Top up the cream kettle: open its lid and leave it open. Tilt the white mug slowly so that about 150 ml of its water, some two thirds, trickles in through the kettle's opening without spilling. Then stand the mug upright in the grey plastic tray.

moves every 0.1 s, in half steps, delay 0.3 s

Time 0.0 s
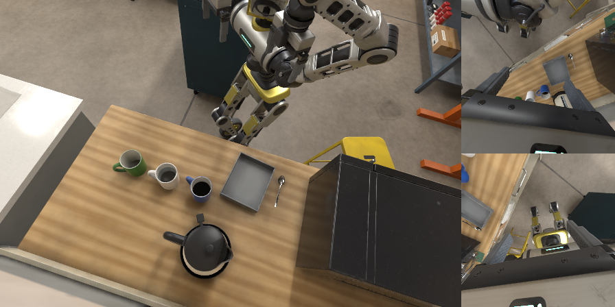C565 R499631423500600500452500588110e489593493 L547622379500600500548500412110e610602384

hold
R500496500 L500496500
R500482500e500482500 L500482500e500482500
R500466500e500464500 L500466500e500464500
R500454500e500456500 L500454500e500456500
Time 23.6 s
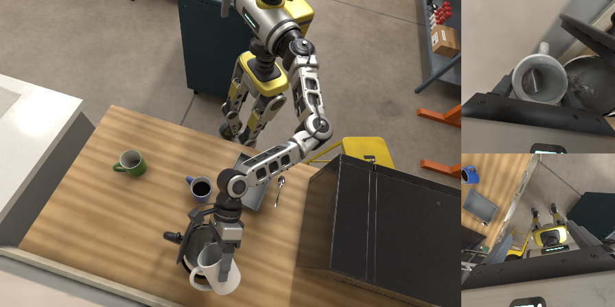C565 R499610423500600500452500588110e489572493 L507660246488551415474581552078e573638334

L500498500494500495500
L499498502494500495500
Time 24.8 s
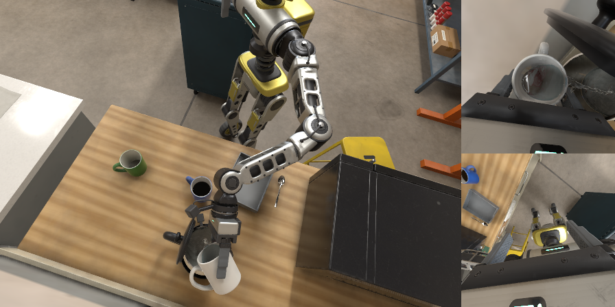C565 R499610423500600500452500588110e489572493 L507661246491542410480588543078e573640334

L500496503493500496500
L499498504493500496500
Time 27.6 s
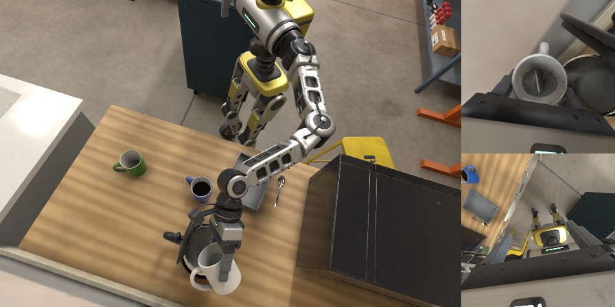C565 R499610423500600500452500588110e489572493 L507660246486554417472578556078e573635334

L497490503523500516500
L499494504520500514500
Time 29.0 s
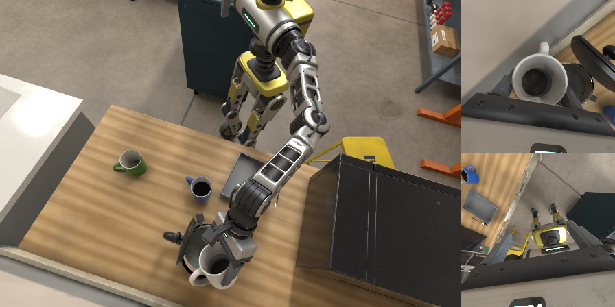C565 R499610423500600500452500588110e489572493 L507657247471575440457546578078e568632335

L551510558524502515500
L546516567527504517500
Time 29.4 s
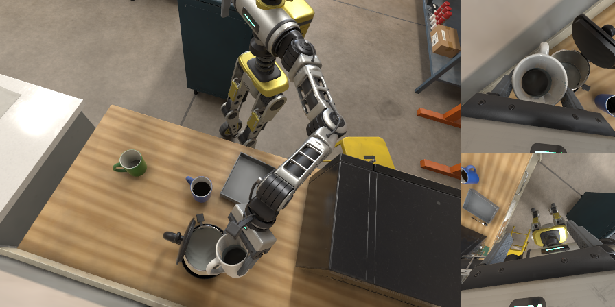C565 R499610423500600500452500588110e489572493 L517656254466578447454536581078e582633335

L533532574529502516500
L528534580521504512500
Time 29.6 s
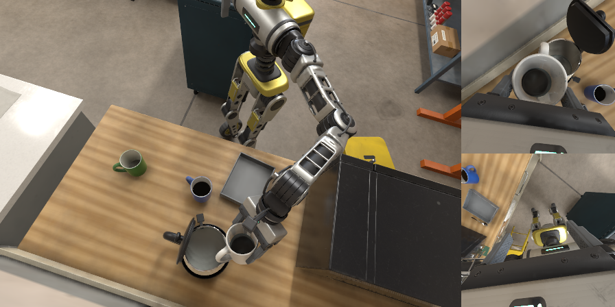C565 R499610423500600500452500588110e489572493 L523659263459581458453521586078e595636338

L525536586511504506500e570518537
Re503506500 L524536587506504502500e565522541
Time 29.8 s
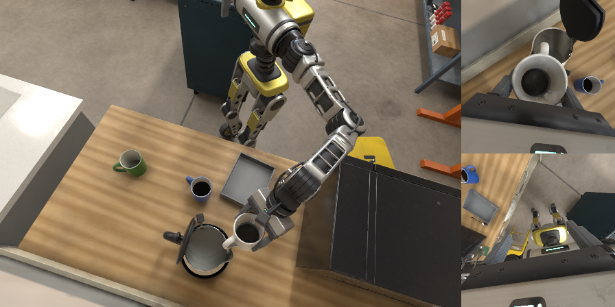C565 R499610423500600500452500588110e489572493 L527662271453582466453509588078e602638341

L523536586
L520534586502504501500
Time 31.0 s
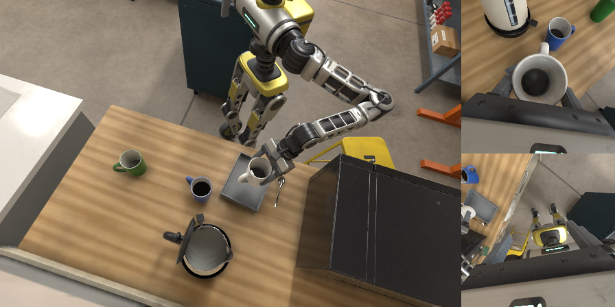C565 R499610423500600500452500588110e489572493 L540690322448582475459501591078e634644369

L502520501
L503510500
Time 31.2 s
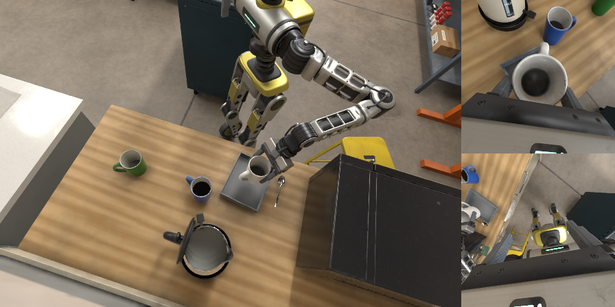C565 R499610423500600500452500588110e489572493 L541694324448582475459501591078e634644369

hold
hold
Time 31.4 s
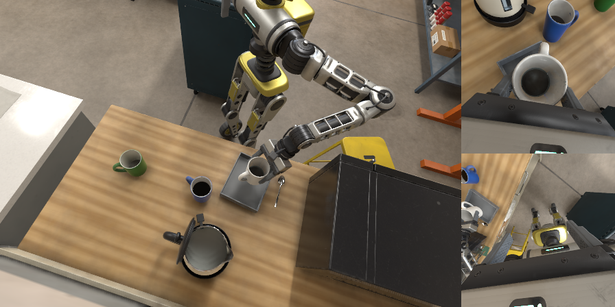C565 R499610423500600500452500588110e489572493 L541697324448582476459501591078e634644369

L499496502502500501500
hold
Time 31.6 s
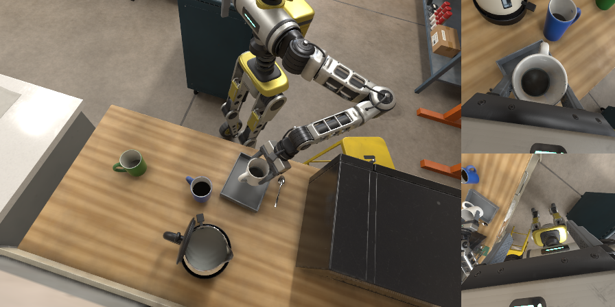C565 R499610423500600500452500588110e489572493 L541699324448582476459501591078e634644369

hold
L500510500
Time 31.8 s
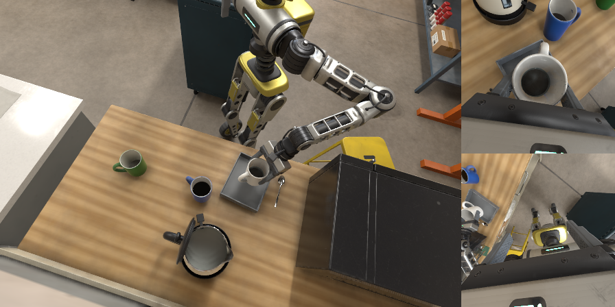C565 R499610423500600500452500588110e489572493 L541699324448582476459501591078e634643369

L500524500e497508497
L500540500
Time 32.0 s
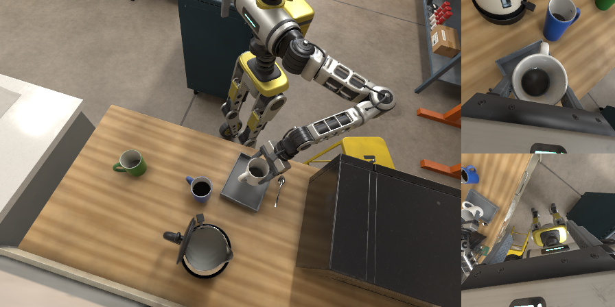C565 R499610423500600500452500588110e489572493 L541699324448582476459500591078e634644369

L500548500
L502546501
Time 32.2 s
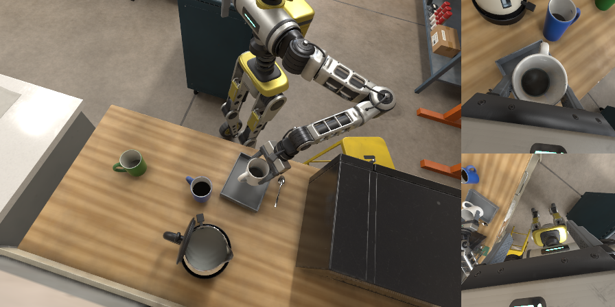C565 R499610423500600500452500588110e489572493 L541700324448582476459500591078e634643369

L502536501
L502526501
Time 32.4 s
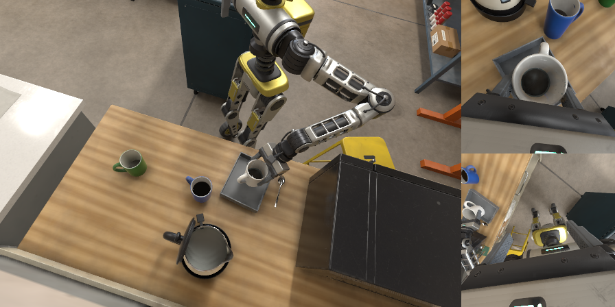C565 R499610423500600500452500588110e489572493 L541706324448582476459500591078e633644367

L502518501
hold
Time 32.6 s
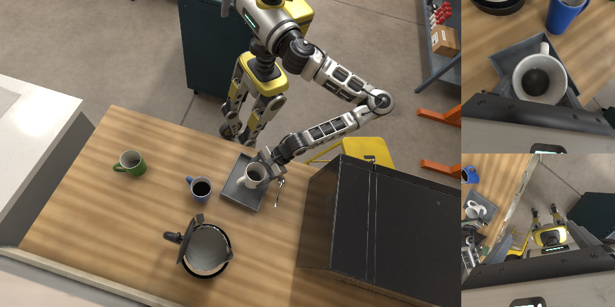C565 R499610423500600500452500588110e489572493 L541711324448582476459500591078e632644366

L500502500500500500532
hold
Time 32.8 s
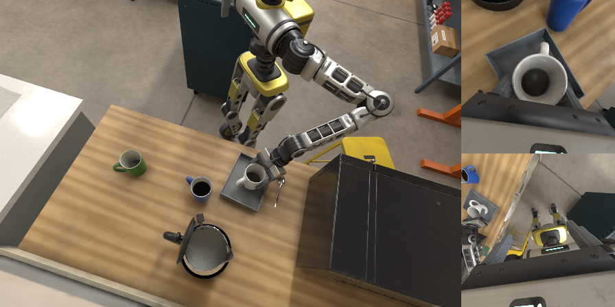C565 R499610423500600500452500588110e489572493 L541713324448582476459500591078e632644366

hold
hold
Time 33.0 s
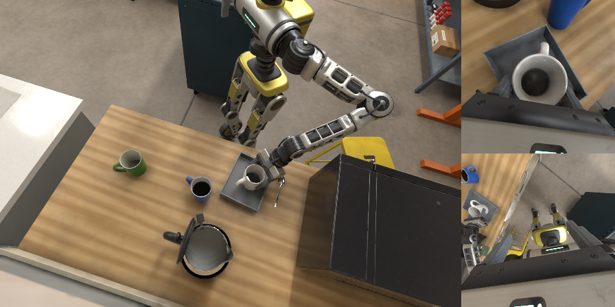C565 R499610423500600500452500588110e489572493 L541714324448582476459500591078e631644365

hold
hold
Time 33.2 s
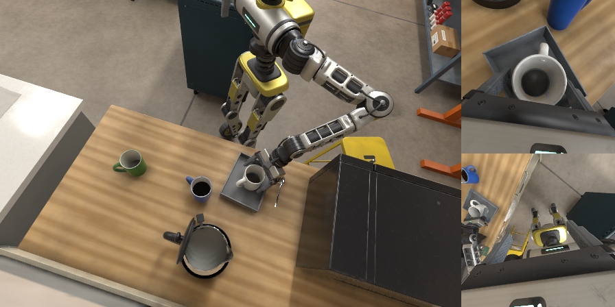C565 R499609423500600500452500588110e489572493 L541714324447582476459500591110e631644365

hold
hold
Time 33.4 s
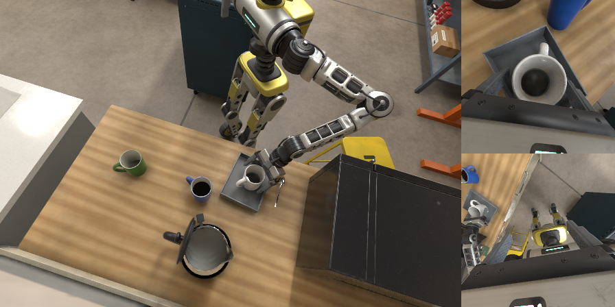C565 R499610423500600500452500588110e489572493 L541714324447582476459500591110e631644365

L500502500
hold
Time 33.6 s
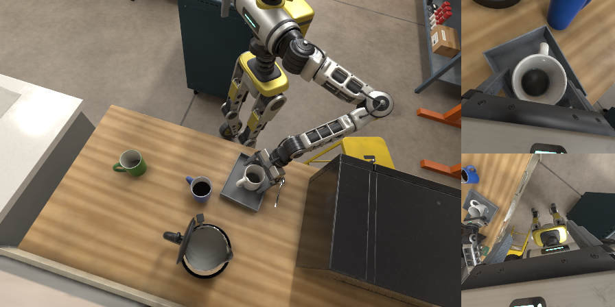C565 R499610423500600500452500588110e489572493 L541714324448582476459500591110e631644365

hold
hold
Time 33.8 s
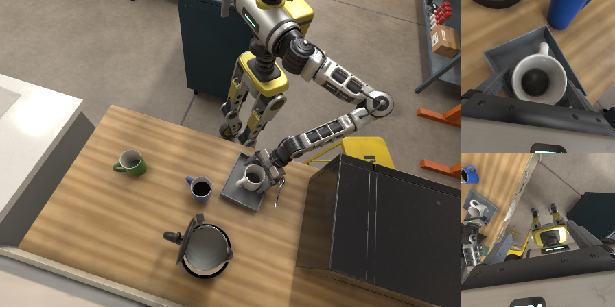C565 R499610423500600500452500588110e489572493 L541714324448582476459500591110e631644365

L504492501
L512482505
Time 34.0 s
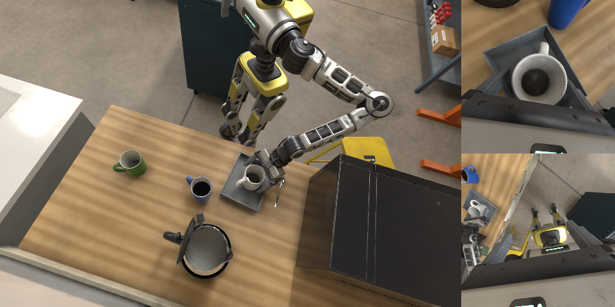C565 R499610423500600500452500588110e489572493 L541715324448582476459500591110e631644365

L521468509e523498532
L527452514e527498543
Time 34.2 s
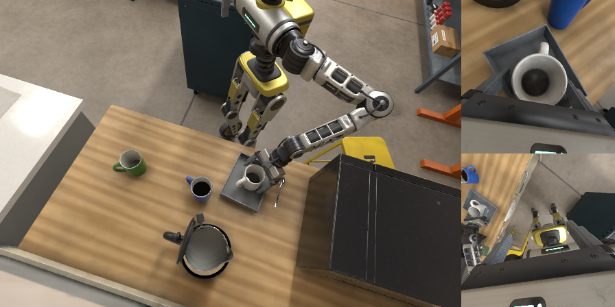C565 R499610423500600500452500588110e489572493 L541715324448582476459500591110e631644365

L533432517e529496553
L534416515e528492554
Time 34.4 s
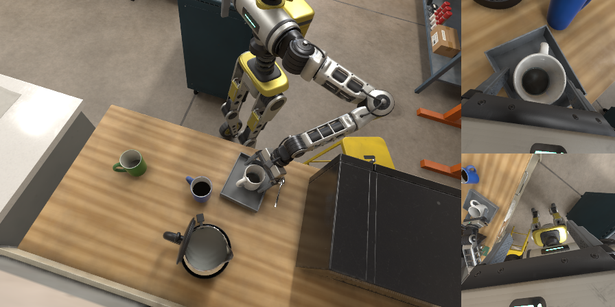C565 R499610423500600500452500588110e489572493 L542713325448582476459500591110e633644367

L527410512e521492543
L519412508e514494530
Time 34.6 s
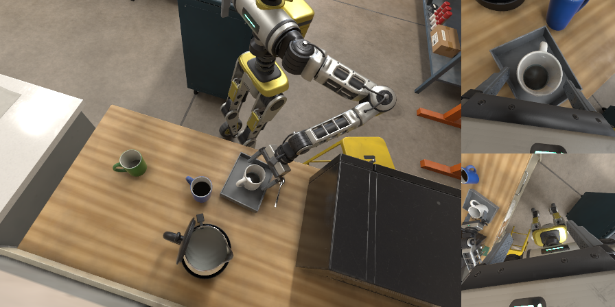C565 R499609423500600500452500588110e489572493 L546706327448582476459500591110e637643375

L511430506
L505454504
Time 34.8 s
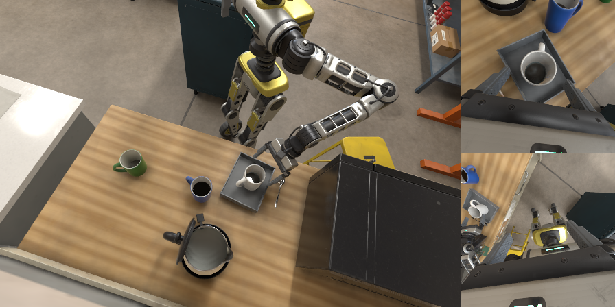C565 R499610423500600500452500588110e489572493 L550696328448582476458500591110e640642380

L500478500
hold
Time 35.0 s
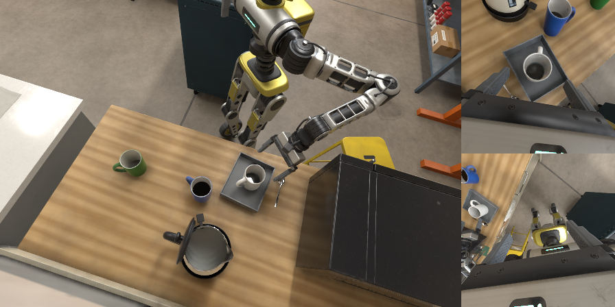C565 R499610423500600500452500588110e489572493 L552686329448582476459500591110e641642382

hold
hold
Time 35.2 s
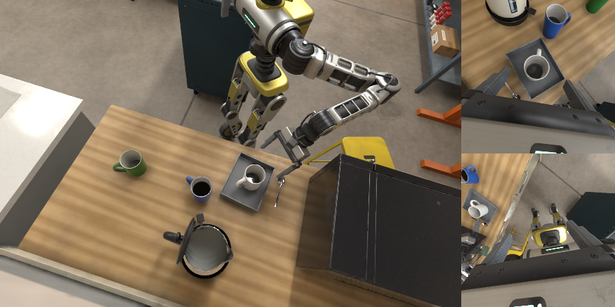C565 R499609423500600500452500588110e489572493 L552682329448582476459500591110e641641382

hold
hold
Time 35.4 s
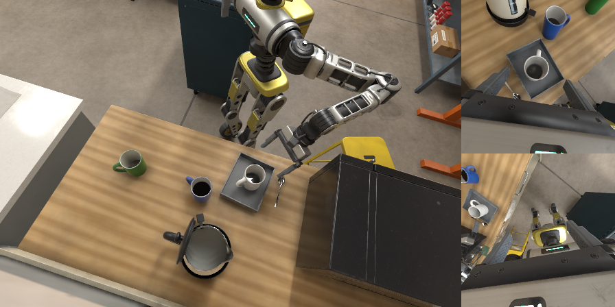C565 R499610423500600500452500588110e489572493 L552682329448582476459500591110e641641382

hold
hold
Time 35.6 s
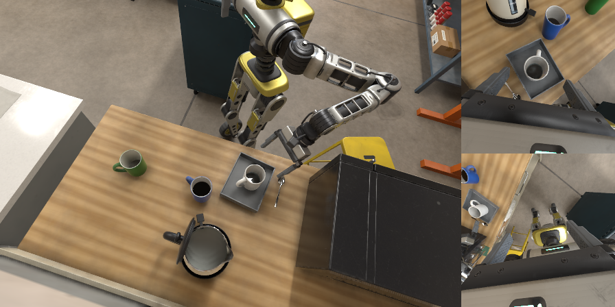C565 R499610423500600500452500588110e489572493 L552682329448582476459500591110e641641382

hold
hold
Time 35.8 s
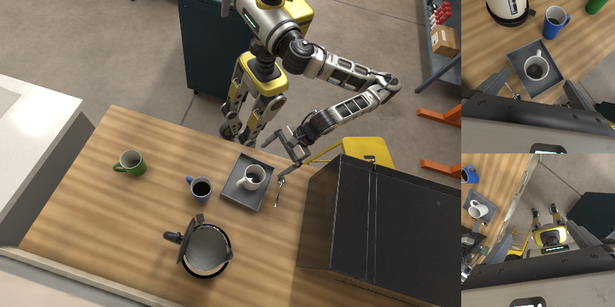C565 R499610423500600500452500588110e489572493 L552682329448582476459500591110e641641382

hold
hold
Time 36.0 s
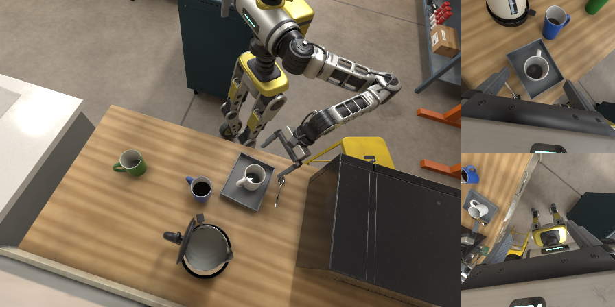C565 R499610423500600500452500588110e489572493 L552682329448582476459500591110e641641382

hold
hold
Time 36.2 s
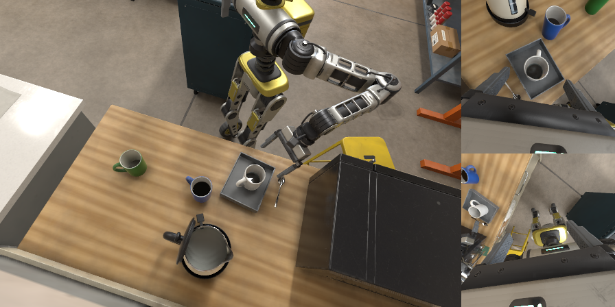C565 R499610423500600500452500588110e489572493 L552682329448582476459500591110e641641382

hold
hold
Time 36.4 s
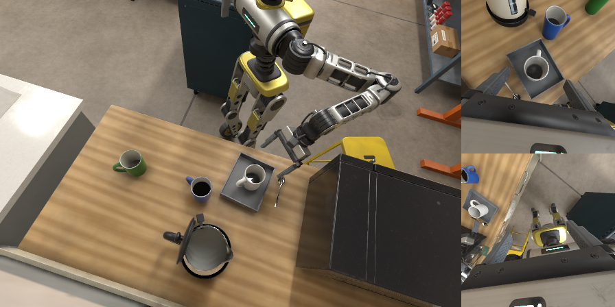C565 R499610423500600500452500588110e489572493 L552682329448582476459500591110e641641382

hold
hold
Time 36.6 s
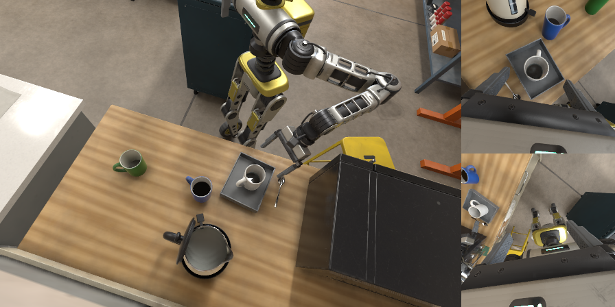C565 R499610423500600500452500588110e489572493 L552682329448582476459500591110e641641382

hold
hold
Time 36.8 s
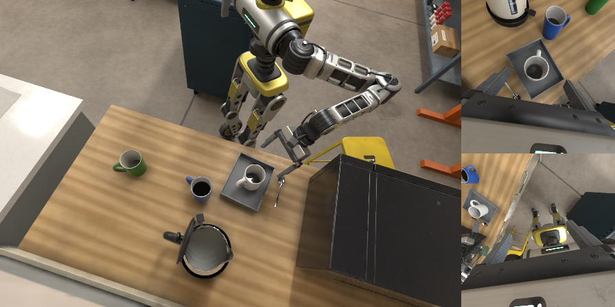C565 R499610423500600500452500588110e489572493 L552682329448582476459500591110e641641382

done
